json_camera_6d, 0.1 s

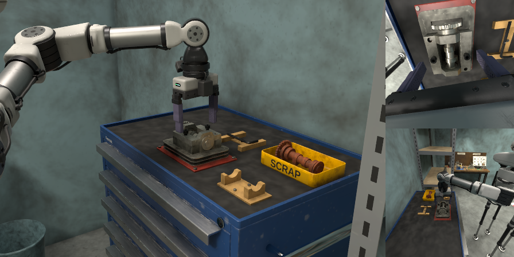R 10 -15 992, 2 95 32, 76 -23 61, 102. Base. Camera 1357, -1 -95 -32
{"arm": {"position": [0.010, -0.015, 0.992], "rotation": [-0.654, -0.232, 0.720, 0.756, -0.226, 0.614], "gripper": 0.102}, "base": [0.000, 0.000, 0.000]}

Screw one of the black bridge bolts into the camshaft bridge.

{"arm": {"position": [0.006, -0.024, 0.988], "rotation": [-0.894, -0.131, 0.428, 0.447, -0.290, 0.846], "gripper": 0.062}, "base": [0.000, 0.000, 0.000]}
